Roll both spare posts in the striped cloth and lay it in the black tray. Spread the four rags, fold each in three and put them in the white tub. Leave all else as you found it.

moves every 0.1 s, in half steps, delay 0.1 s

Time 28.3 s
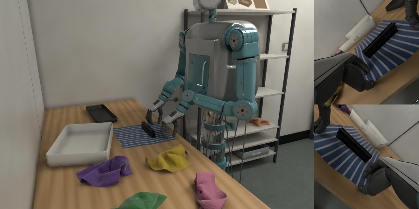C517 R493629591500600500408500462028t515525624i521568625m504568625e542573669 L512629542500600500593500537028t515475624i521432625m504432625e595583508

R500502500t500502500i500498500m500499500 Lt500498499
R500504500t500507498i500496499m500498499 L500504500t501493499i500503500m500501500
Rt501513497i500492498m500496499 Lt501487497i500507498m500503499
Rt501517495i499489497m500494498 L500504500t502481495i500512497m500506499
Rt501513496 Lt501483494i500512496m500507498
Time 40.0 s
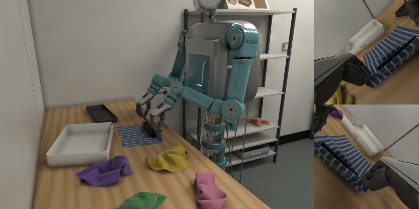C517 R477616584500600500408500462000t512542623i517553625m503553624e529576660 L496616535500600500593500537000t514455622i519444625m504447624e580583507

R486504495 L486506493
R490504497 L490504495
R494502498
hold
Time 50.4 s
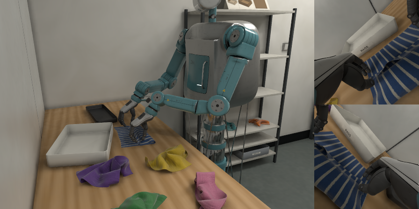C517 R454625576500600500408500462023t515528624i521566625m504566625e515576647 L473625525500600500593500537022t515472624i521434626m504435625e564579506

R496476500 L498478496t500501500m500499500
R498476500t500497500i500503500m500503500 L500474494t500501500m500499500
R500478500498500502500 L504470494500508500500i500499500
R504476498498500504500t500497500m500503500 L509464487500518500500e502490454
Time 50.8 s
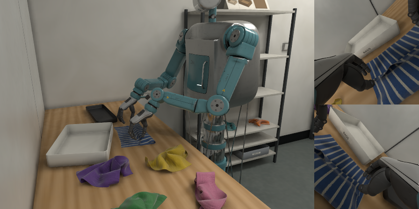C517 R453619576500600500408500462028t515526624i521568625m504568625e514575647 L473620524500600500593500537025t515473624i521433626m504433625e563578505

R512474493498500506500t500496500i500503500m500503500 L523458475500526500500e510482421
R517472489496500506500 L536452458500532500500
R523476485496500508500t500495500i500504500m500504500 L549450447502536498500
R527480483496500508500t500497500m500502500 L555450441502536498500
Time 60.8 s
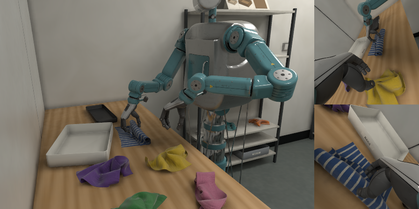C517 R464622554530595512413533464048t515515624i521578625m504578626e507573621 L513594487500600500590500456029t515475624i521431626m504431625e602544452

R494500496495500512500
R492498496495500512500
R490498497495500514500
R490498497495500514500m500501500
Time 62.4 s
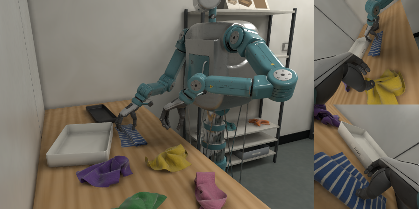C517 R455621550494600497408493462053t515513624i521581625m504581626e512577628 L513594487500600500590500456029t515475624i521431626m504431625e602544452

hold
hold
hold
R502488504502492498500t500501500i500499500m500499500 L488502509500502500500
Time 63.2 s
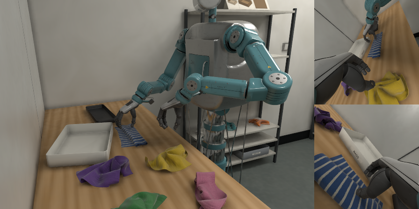C517 R455617551491599495412490453049t515515624i521579625m504580626e510576632 L509595490499600500588500453030t515476624i521431626m504431625e598548454

R499478512504472494500t500504500i500495500m500495500 L461506528498510502500m500499500
R495488512504470496500t499500500i500499500m500498500 L460508530498510502500
R495496512502468498500t500503500i500498500m500498500 L460508530500510502500
R493500512502466498500t500501500m500498500 L458508530500512502500
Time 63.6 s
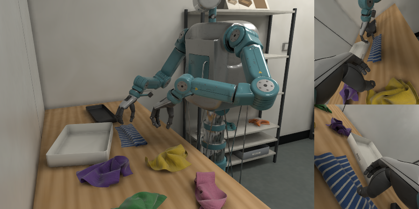C517 R455612554495600497423494436042t515519624i521576625m504576625e504572638 L501596495498600499585501447030t515476624i521431626m504430625e588554458

R493500514502464500500t500502500i500498500m500498500 L456510530498512502500t500501500i500499500
R493502514502464500500t500506499i500496500m500497499 L454510532498512504500
R493502514500462500500t500499500i500501500m500499500 L454512532498512504500
R493500516500462500500t500503500i500499500m500498500 L454512532498512502500
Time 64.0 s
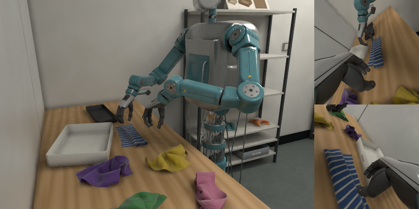C517 R453612557496600497442496419038t515521624i521574625m504574625e499567644 L492598502497600498580502440031t515476624i521430626m504430625e578558462

R491500517502462500500t500499501 L454514532498512502500
R491502517502462500500t500502500i500498500m500499500 L452516535500512502500
R491502517502462500500t499500500 L450518535500512500500
R491500517502462500500t500502500m500499500 L450518537500512500500
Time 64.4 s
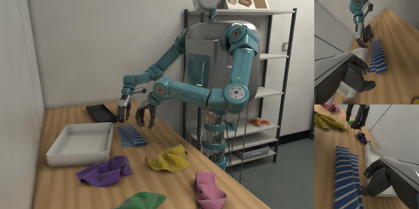C517 R452612560497600497466496406035t515522624i521573625m504572625e494562648 L482601509495600498574502433032t515477624i521430626m504430625e567560468

R489500517502462500500t500500501i500499500 L450520537498510502500
R489502517502462500500t500503500 L450522535498510502500
R491502515502462502500t500499500 L452524533498510502500
R491502513502462502500 L458526530500510500500
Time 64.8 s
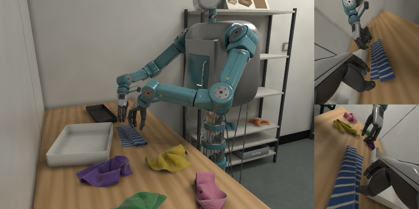C517 R450612564497600498492498400033t515523625i521572625m504571625e490557647 L471605516495600498568502427032t515477624i521430626m504430625e556561476

R491502513502464500500t500499500i500499500 L461528526500510500500
R491502513500466500500 L463526522498510502500
R491502511500468500500 L469528518498510502500
R488508509502474500500 L473530513
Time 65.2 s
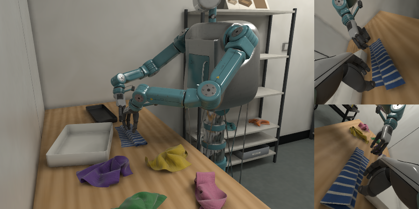C517 R448613566497600498518498402033t515523624i521571625m504571625e487555644 L463611522494600497563501422032t515477624i521430626m504430625e547560484

R486514507502484500500 L477534511
R486530505 L480536509
R484542505500498502500 L482538507
R482546501 L484538505
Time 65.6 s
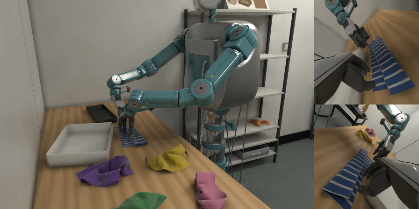C517 R445616568498600498531499405033t515523624i521570625m504571625e485554639 L458618525494600497561502420032t515477624i521430626m504430625e542559490

R482544501 L488536503500502500500
R488532501 L494528502
R496522500 L498520500
R500516500 L500514500
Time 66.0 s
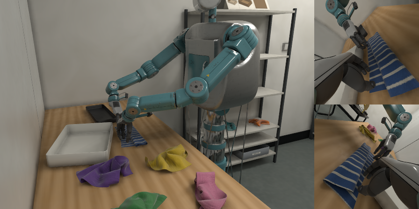C517 R442625568497600498531499405033t515523624i521570625m504571625e486555632 L455625525494600498560502420032t515477624i521430626m504430625e538559496

R500516500 L500514500
R500516500 L500516500
R500514500 L500514500
R500508500 L500508500
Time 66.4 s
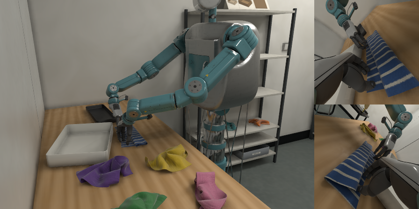C517 R442628568497600498531499405033t515523624i521570625m504571625e486556630 L455628525494600497560502420032t515477624i521430626m504430625e537559498

L500506500
hold
R500504500 Li500499500
hold
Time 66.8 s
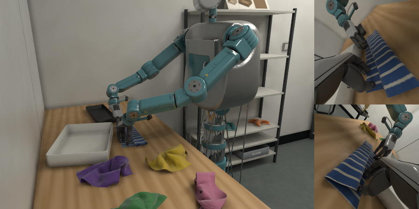C517 R442629568497600498531499405033t515523624i521570625m504571625e486556629 L455629526494600498560502420032t515477624i521431626m504430625e537559499

Rt500501500i500501500 Lt500499500i500502500m500501500
R500504498t500506499i500498500m500499500 L500506500t500495499i500505499m500502499
Rt501512497i500494499m500496499 Lt501488498i500508498m500504499
R500504496t502520494i500488497m500494498 L500506502t502480495i500512496m500506498
Rt502518495i500489497m500493498 L498504502t502477493i499514496m500507498
R502502498t502518494i500488497m500493498 Lt502482494i499511497m500507498
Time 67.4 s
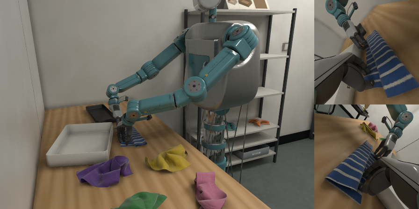C517 R442629568497600498531499405018t516533622i521565624m504568624e486556629 L455629526494600497560501420017t516468622i521438624m504434624e537559499

R502500498m500494499 L498500502t501489496i500508498m500506499
Rt498485505i500508503m500502502 L498500502t501493498
R500498496t498484506i500506503m500502502 L498500502t501491497i500508498m500504500
R500500496t499492504i500503502 L498500502t500492498
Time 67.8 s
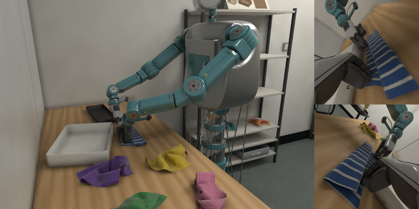C517 R442629567497600498531499405000t517545619i521558623m504561623e486556628 L455629526494600497560502420000t517457620i521444623m504441623e536558500

R502502496t500508498i500495499m500497499 L498502502i499509498m500503500
R502502498t502520493i499489496m500494498 L498502502
R502502498t502521491i499487495m500492497 L498502502t501491497m500502500
R500500498t502514494 L498502502t501491497
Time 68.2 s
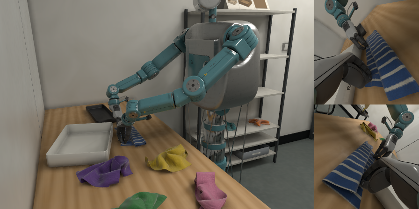C517 R442629567497600498531499405001t516543621i521556623m504561624e486556628 L454629527494600498560502420000t516458621i521445624m504445623e536558500

R500500496t501505499i500495499m500498500 L498502502t501486495i500511496m500503500
R500500496t499490506i501503503m500502504 L498504502
R502500496t499492505m500501503 L498504502t502484493i499513495m500504499
Rt500496504i500500502m500499502 L500504502t502483493i499514495m500504499
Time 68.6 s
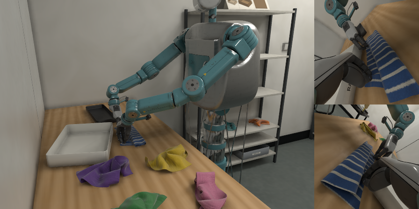C517 R442629566497600498531499405000t515545621i521556624m504557623e486556628 L454629527494600498560502420000t516457622i521446624m504447623e535558501

Rt500502501i500498501m500495500 L500504502i499514494
R500504500t500504500i500496500 Lt503482492
Rt500505500i500495500m500495500 Lt503482492i498514494m501505498
Ri500495500m500495500 Lt503482492
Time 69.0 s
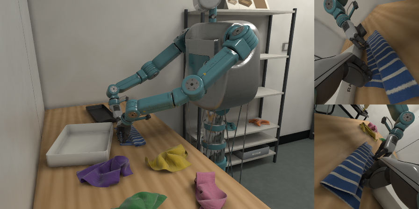C517 R442629565497600498531499405000t515542625i521555626m504554625e486556628 L453629528494600498560502420000t515457622i523448624m504447623e535557501

Rt500504500i500495499m500495500
Ri500494498 Lt503481492i495511495
Rt502514495i499489496m500494497 Lm500506497
Rt503524490i498483493m501492495 Li496511495
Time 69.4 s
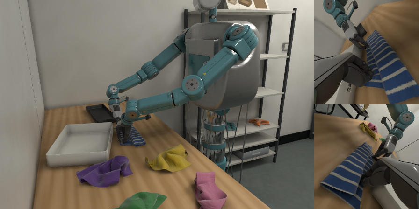C517 R442629565497600498531499405000t514543625i521552626m504550626e486556627 L453629528494600498560502420000t515456622i524451624m504447624e535557501

Rt504530487i497479491m501490495 Li498513494m500507497
Rm501491495
Lt505481491
Rt505528487i497481491m502490495 Lt507480491i501513494
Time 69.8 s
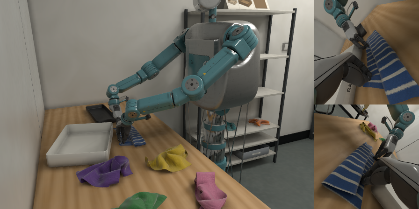C517 R442629566497600498531499405000t513546625i522549625m503548625e486556628 L453629528494600498560502420000t511456622i518450624m503446624e535557501

hold
R502500500 L502498500
R504494502 L504494502m501508497
R504490502 L506488502
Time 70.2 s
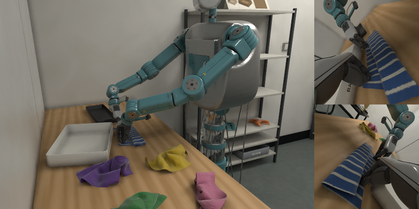C517 R442629565497600498531499405000t515545625i522549625m507548626e486556628 L454629528494600497560502420000t510457622i518451624m503447624e535558501

R504484502 L506484502
R504482504e495494520 L506482502i502513494
R504482504 L506482502t508478490m501508496
R504482502 L506484504
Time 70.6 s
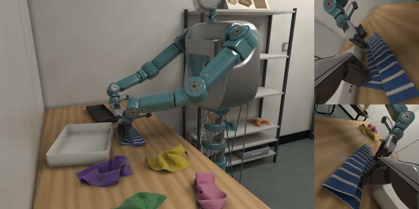C517 R444626566497600498531499405000t515545625i522549625m507548625e486556631 L455626528494600497560502420000t510457623i518452623m503447625e537559498

R506484502 L506484504
R506486502 L506486502
R504486502 L506486502
R502490500t500498499i500501500m496503500 L504490502
